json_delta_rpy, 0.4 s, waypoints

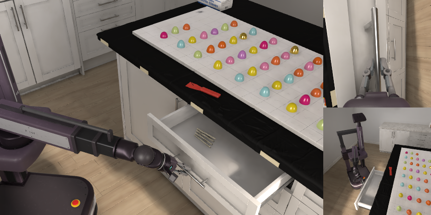R 779 -112 795, 80 21 -57, -44 -44 -78, 11. Camera 771 -964 1785, -8 78 -62, 99 11 0

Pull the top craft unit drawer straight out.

{"arm": {"position": {"x": -34.6, "y": -36.4, "z": -1.1}, "rotation": {"roll": -0.2, "pitch": 0.0, "yaw": -0.4}, "grip": 0.00}}
